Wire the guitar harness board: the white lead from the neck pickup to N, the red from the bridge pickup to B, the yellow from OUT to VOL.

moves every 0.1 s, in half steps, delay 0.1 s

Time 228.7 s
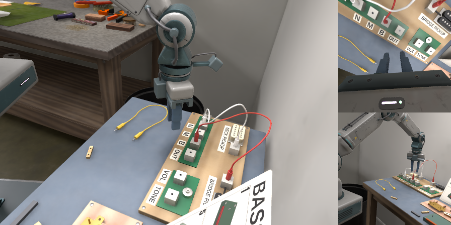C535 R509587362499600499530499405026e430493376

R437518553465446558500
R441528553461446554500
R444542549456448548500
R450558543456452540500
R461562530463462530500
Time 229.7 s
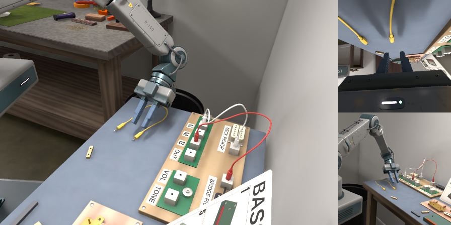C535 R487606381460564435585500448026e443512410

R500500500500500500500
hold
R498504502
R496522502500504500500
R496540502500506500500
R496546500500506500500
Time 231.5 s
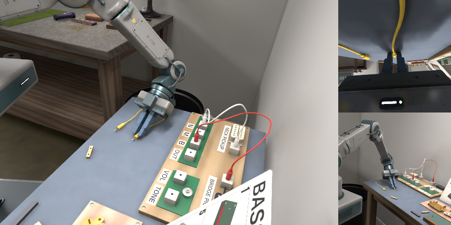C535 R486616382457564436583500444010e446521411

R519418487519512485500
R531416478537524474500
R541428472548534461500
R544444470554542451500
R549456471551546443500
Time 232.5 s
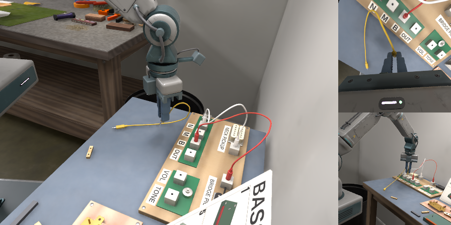C535 R506589369513599504535499406010e424486376

R568522462507564438500
R564538463501562444500
R545550474498544460500
R523550487497524478500
R510534495498510492500
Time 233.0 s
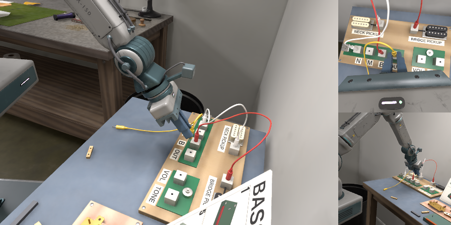C535 R522595359560579489483500402010e426487377

hold
hold
R498502500500500500500
hold
hold
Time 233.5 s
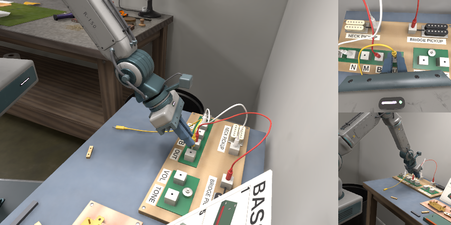C535 R523599358563577486478500402010e429490380

hold
hold
hold
R500502502
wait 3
R498508500
R496514500
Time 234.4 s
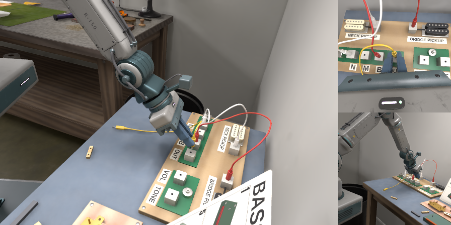C535 R523600359563577486478500402010e429490380

R496514500
R498508500
R500506500
R502504500
R502504500
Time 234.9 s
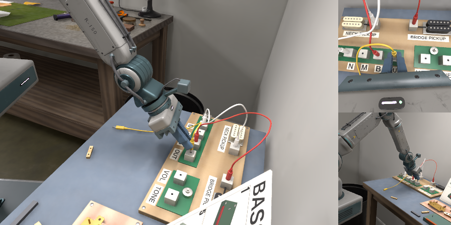C535 R523603359563576486478500402010e430491379

R500504502
R498506500
R500510500
R500514500
R500516500
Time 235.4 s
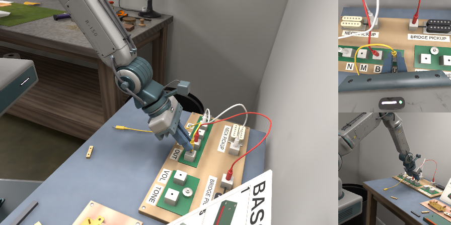C535 R523604358563576486478500402010e431492379

R500514500
hold
hold
hold
R502514500
R502518500502500504500
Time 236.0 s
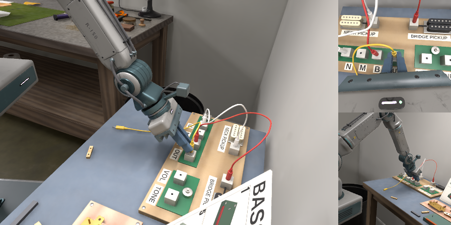C535 R523605358563576485478500402010e431493379

R502522500502500506500
R500522500
R502522500
R502524500500500502500
R502516500500500502500
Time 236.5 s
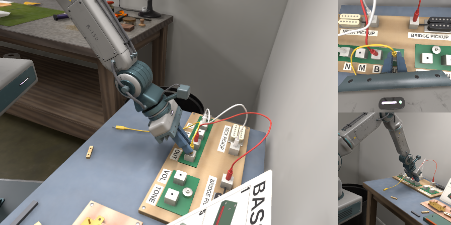C535 R523606358563577486478500402010e432494378

R500508500500500502500
R500502500
R500498500
hold
hold
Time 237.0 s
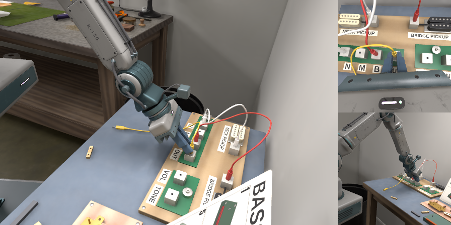C535 R523606358562577486478500402010e431493379

R500498500500500500516
hold
hold
R500500500
R492490502
R474472507
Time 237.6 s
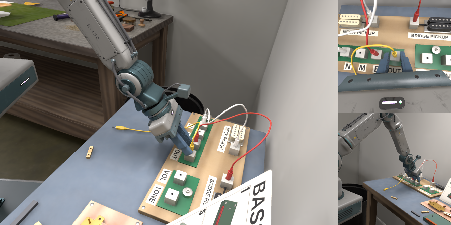C535 R523606359562577486478500402026e431493379

R453454516502500506500
R431442528505498520500
R420442538508498538500
R416450546511498556500
R417464552511496567500
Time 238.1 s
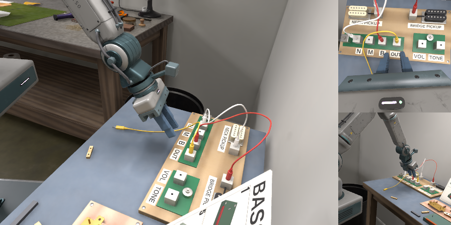C535 R509594364551585489479500402026e421480385

R415474552514496575500
R417486552514496581500
R421500552514496583500
R427514552512496585500
R430526550512496583500
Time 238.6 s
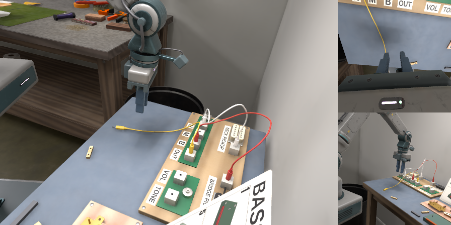C535 R487588379487599502482500402026e423482393

R436544545512496579500
R442564539510496574500
R456570530507496556500
R473564517506498532500
R484542507503500514500
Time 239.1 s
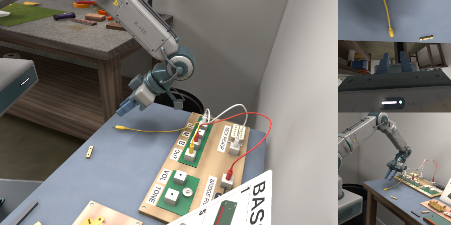C535 R473599389431572509486499401026e443509394

R494520500
hold
hold
R502520500500498500500
R504540500500496500500
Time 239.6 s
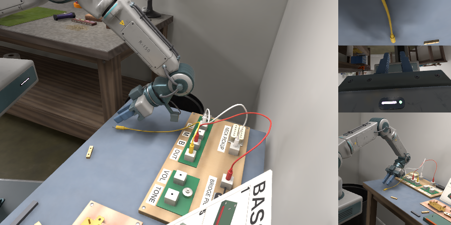C535 R470606391424564510486500401026e445515394

R504546500
R502540500
R500526500
R500516500
hold
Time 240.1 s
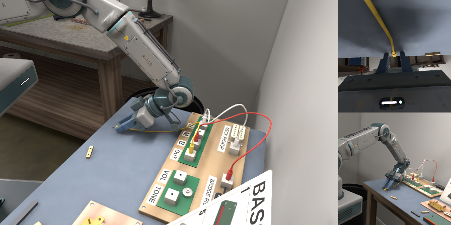C535 R471616391424564509488500401026e448523394

hold
R500506500500500498474
hold
hold
hold
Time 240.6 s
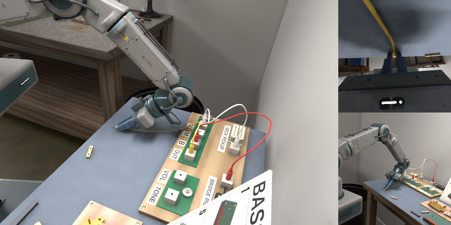C535 R471616391424564509488500401010e448523394

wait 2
R504478496
R509448489500500496500
R523422473497502478500
R536416456494504458500
R549426443493506440500
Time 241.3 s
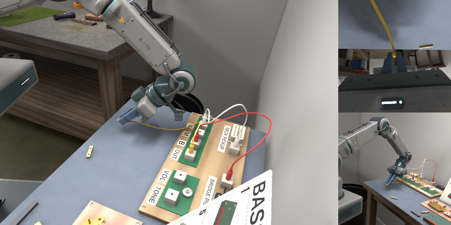C535 R475604387432573508487500401010e445514393

R555442437490506428500
R561456431488508423500
R564464429488510419500
R570472424486510419500
R576480418484510423500
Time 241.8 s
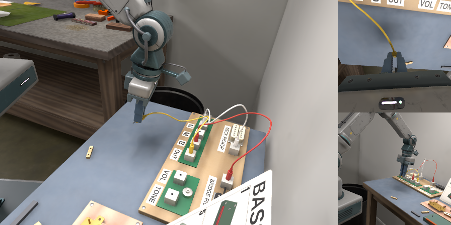C535 R490591369494600502480500402010e426485388

R580492414482512427500
R582504412483512433500
R580522414483512441500
R572538420485512449500
R551548445490508464500
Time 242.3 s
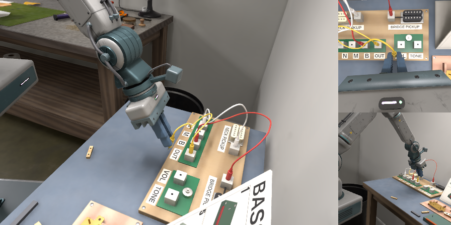C535 R510592345551584483469500405010e420481379

R529548470495504482500
R511532489498502492500
R504514498
hold
hold
